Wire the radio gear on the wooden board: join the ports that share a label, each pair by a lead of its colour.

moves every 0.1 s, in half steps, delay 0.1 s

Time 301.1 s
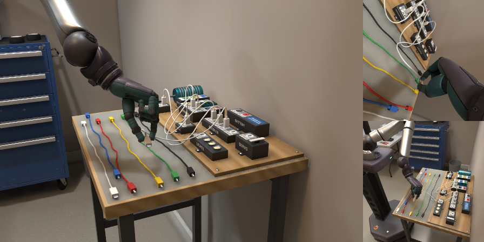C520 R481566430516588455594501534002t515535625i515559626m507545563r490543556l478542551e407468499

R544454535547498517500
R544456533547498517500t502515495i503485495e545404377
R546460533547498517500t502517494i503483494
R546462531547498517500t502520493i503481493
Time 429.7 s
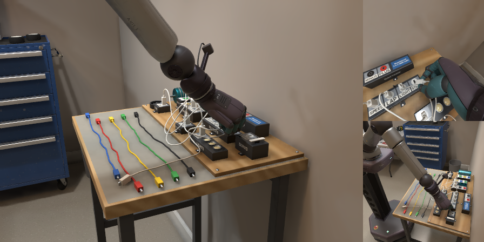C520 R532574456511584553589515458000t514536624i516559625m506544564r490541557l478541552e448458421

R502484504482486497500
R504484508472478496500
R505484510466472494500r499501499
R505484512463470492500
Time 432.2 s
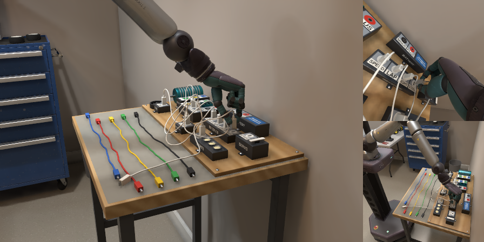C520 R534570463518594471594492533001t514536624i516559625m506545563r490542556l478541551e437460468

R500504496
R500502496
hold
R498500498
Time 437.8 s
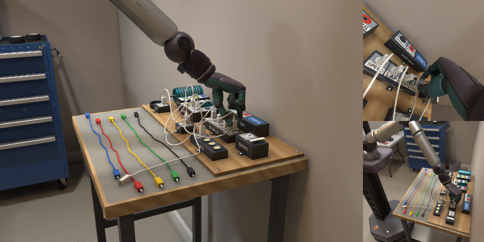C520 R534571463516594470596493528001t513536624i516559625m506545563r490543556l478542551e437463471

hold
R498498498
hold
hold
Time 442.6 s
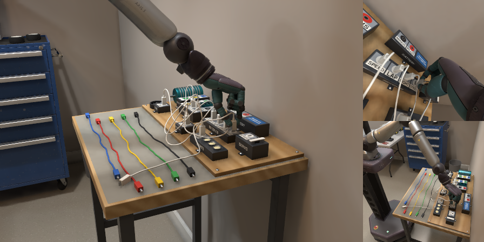C520 R534572462516594470596492528001t513536624i516559625m506545563r490543556l478542551e437463471

R498504496500488500500
R498504496500486500500
hold
R498506496500502502500
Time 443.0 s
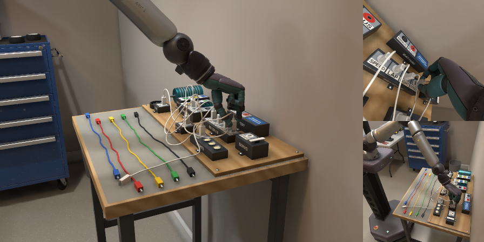C520 R534572462518594471594492533001t513536624i516559625m506545563r490543556l478542551e438461468

R498506498500520502500
R498506500500528500500
R498506500500522500500
R498506498500506500500
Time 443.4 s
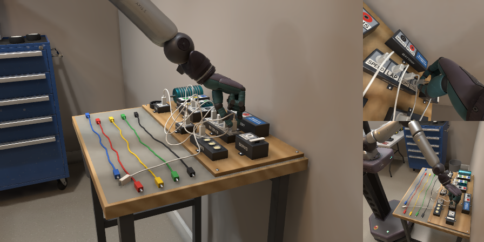C520 R534572462516594470596493527000t513537624i516559625m506545563r490543556l478542551e437463472

R496508494500484500500
R496508494
R496508494500492502500
R498508498500504502500
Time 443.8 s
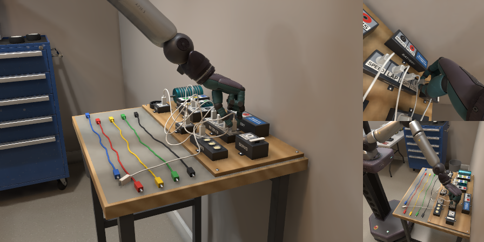C520 R534572462517594470595492529000t512537624i516559625m506545563r490543556l478542551e437463471

hold
hold
hold
hold
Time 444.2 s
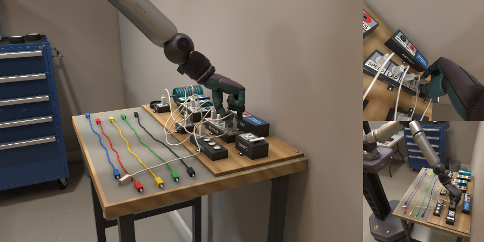C520 R534572463516594470596492527000t512537623i516559625m506545563r490543556l478542551e437464472

R496508496500508500500
R496508498500516500500
R494508498500518500500
R494508498500514502500
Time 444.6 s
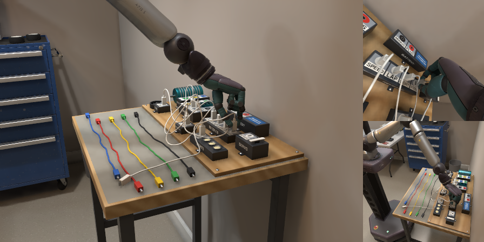C520 R534572462515594470597492524000t512537623i516559625m506545563r490543556l478542551e436465474

R494508496500498502500
R494510496500482502500t507521491
R494510494500478502500
hold
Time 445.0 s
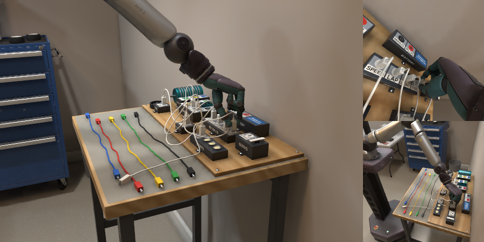C520 R534572463515594469597492523000t512537623i516560625m506545563r490543556l478542551e435465476

R496512496500506502500
R498512496500524502500
R496512498500520502500
R496512498500508500500
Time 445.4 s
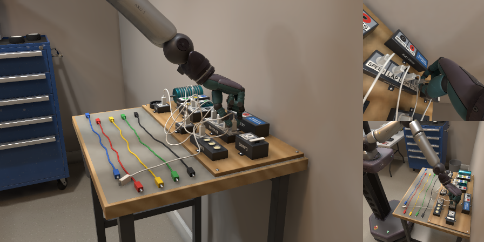C520 R534572463515594470597492524000t513537623i516560625m506545563r490543556l478542551e436465474

R496510496500498500500t505520493i504477491
hold
hold
hold
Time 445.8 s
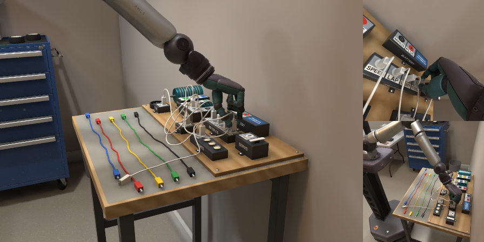C520 R534573463515594469597492521000t512537623i516560626m506545563r490543556l478542551e435466477

R494510492500492502500
R494510492500486502500
R493510490500482502500
R494510492500486502500
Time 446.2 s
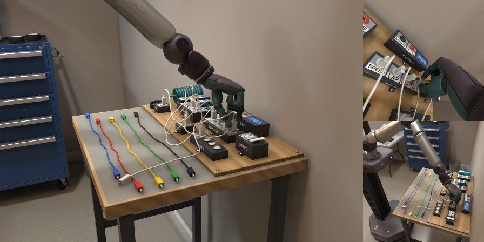C520 R534573463516594470597492525000t512537623i516560626m506545563r490543556l478542551e436465475

R494512494500502502500
R496512496500514502500
R496512496500512502500
R494512496500502502500
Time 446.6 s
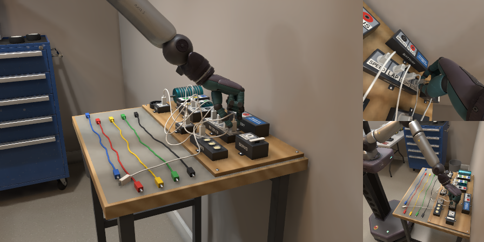C520 R534573462517594470596492527000t512537623i516560626m506545563r490543556l478542551e436464473

R494512494500496502500
hold
hold
hold
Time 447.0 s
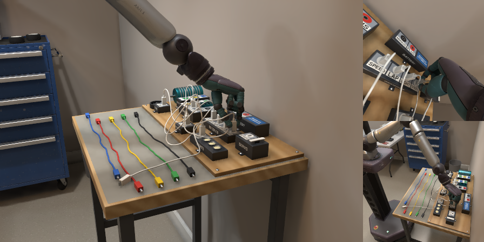C520 R534573463517594470596491527000t512537623i516560626m506545563r490543556l478542551e436464473

R496512492500506502500
R496514492500508502500
R494514492500500502500
R492514495500492502500
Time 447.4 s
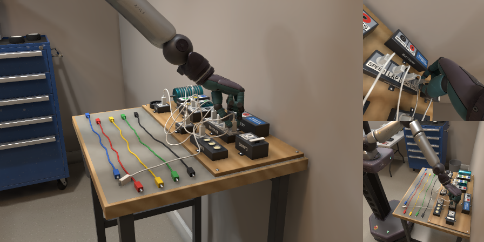C520 R534573462516594470596491525000t512537623i516560626m506545563r490543556l478542551e436465474

R492516493500496502500
R494516492500506502500
R494518494500504504500
R492518495498494504500
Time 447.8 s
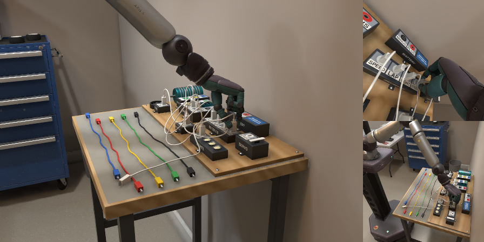C520 R534573462517594471596491526000t512538623i516560626m506545563r490543556l478542551e436465474

R492518495498496504500
R494518492500502502500
R494518494500506502500
hold
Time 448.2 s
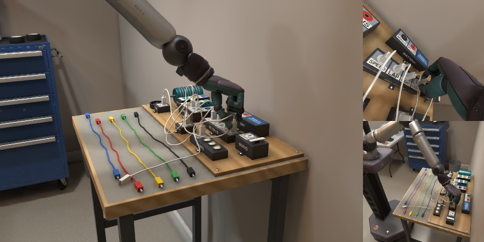C520 R534573462517594470596491527000t511538623i516560626m506545563r490543556l478542551e437464472

hold
hold
R492516496500508504500
R492516496500510504500
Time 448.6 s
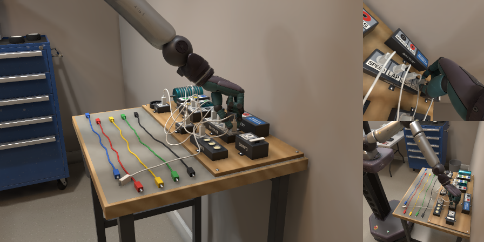C520 R534573462517594470596491526000t511538623i516560626m506545563r490543556l478542551e436465474

R492516498500504504500
R492516496500494502500
R492518495498498502500
R494518494500506502500
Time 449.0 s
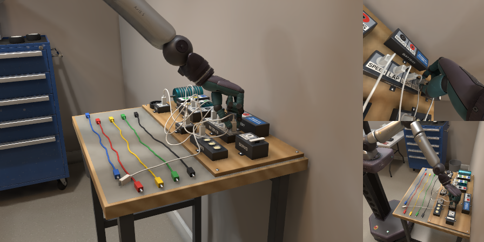C520 R533573463516594470597491524000t511538623i516560626m506545563r490543556l478542551e436466475

hold
R496512496500502502500
R494506494t505520492i504475490
hold
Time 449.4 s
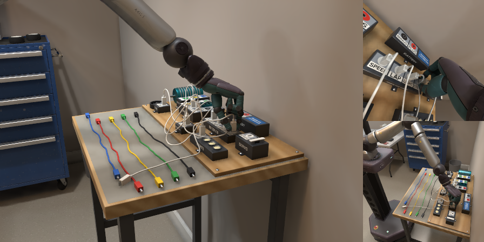C520 R533575463515594470597492522000t512538623i516561626m506545563r490543556l478542551e435467476

hold
hold
R496504496
R498502498500500500500
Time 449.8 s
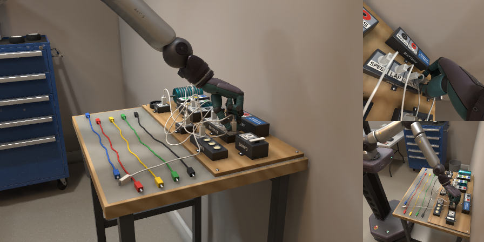C520 R533575462515594470597492523000t512539623i518561626m506545563r490543556l478542551e436467476

R498500498t504513495i501481492m500499502r500499502l500500501
R498498498t503501499i499493497m500500506r500497504l501498503
R498490498t503492501i498502499m500499510r500498508l501498507
R498478498500500502500t503492501i498504499m500499509r500499507
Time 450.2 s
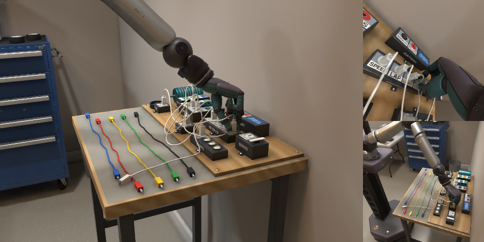C520 R533575462516594470597491523000t513537623i517561626m506544565r490541558l478541553e435467476

R502468500492494506500t502492501i498503500m500500507
R508464502483488513500t500496501i498502500r500500502l500500502
R508472502483488513500t500499500i499500500m500500501
Rt500501500m500500499r500500501
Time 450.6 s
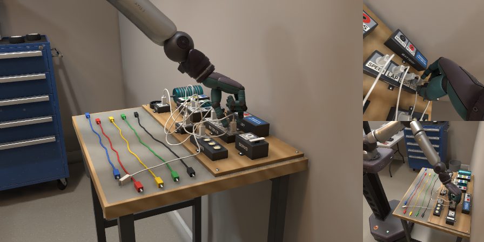C520 R534571463513593467597495526011t515528624i515565625m507544575r490540565l479539559e435464474

Ri500499500
hold
hold
hold
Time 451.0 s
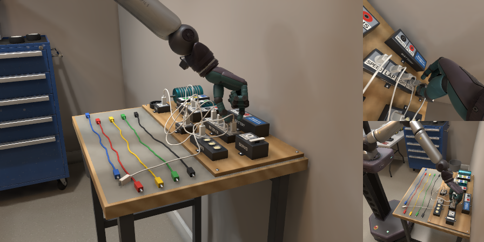C520 R534569463511592463596500529010t515529624i515564625m507544574r490540566l479539559e435463473

hold
R498498496
hold
Rt500505500i501495500
hold
Rt500505500i501495500
Rt499505500i500495500
R500498498500500498500t499505500i500495500
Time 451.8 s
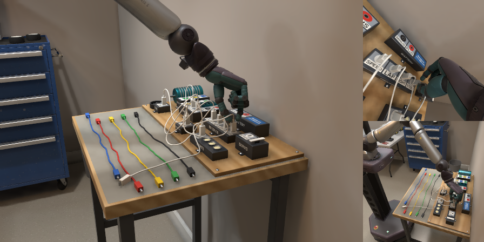C520 R534569462511592463596500529003t515534625i516559626m507544574r490540566l479539559e435463473

Rt500505500i501495500
Rt500501500i501494500
Rt501507498i501493498
R498500498t502519493i503481492m500500497r500500497l500500498
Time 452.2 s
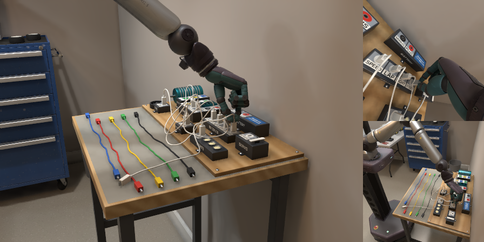C520 R534569462512592463596500529000t515537625i516555626m507544574r490540566l479539559e435463474

Rt503529487i505473486l501500497
Rt504531486i506472485m500500497r500500497
R496506498502500498500t503527489i505475488m500500497r500500497l501501497
R496510496502500496500t502518493i503483493m500500497r500500497
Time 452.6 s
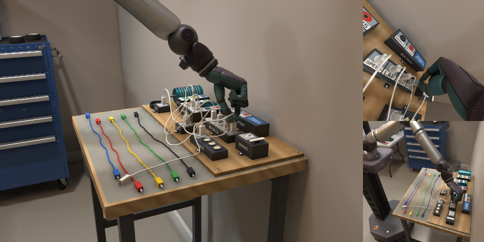C520 R534569463512592463596499529000t515539624i516553626m507544571r490540563l479539557e435463474

R496510496502500496500t502516494i503485494m500500497r500500497l500500498
Rt502518493i503482492m500500497r500501497l500500498
Rt503521491i503479490m500500497l500500498
Rt503524490i501477489m500500497r500501497l500501498
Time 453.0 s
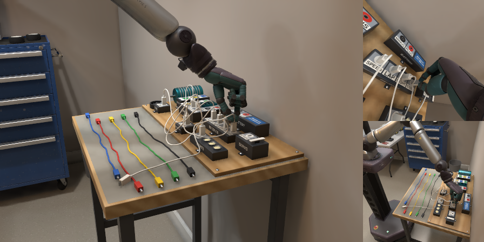C520 R534569463514592464596497529000t514540624i519553626m507544567r490540560l479540554e435463475

Rt504526488i501475487m500500497l500501498
Rt505528487i503473486m500501498r500501498
Rm500501498l500501499
R496508492500502500500r500502499
